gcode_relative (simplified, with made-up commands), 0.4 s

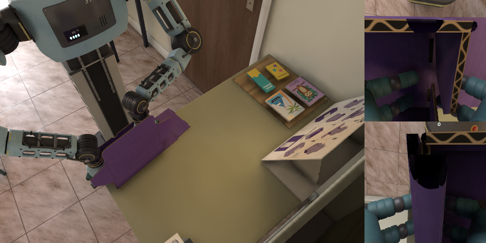R 389 -194 -14, 0 2 -100, -12 99 1, 4, tips 19 -10 107, 19 10 106, -19 10 106, -19 -10 107. L 374 11 -2, 16 2 -99, -12 99 0, 25, tips 19 27 113, 19 -15 107, -19 -22 111, -19 22 110. Base. Camera 901 -170 938, -47 29 -83, 59 81 -5

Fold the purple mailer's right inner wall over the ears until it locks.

T1 G91 G1 X1.9 Y-0.2 Z4.4 A0.0 B-0.3 C0.0 S0.0
T1 M100 (thumb) 0.0 0.7 -0.1
T1 M100 (index) 0.0 -0.6 -1.4
T1 M100 (middle) 0.0 -1.3 -1.4
T2 G91 G1 X-5.2 Y7.3 Z46.0 A-4.1 B5.5 C-0.5 S47.3
T2 M100 (thumb) 0.1 -4.6 -2.6
T2 M100 (index) 0.0 0.4 1.0
T2 M100 (middle) 0.0 1.8 -0.2
T2 M100 (ring) 0.0 -2.6 1.1
